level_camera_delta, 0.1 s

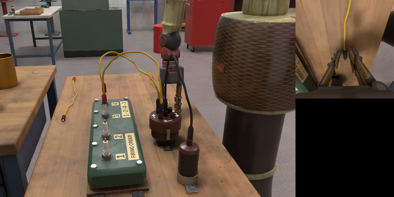R 94 488 1019, 4 98 -17, 99 -1 16, 30. Base. Camera 512, 0 39 92, 100 0 0

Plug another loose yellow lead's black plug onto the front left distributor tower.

R500503499499500501470 B500500500
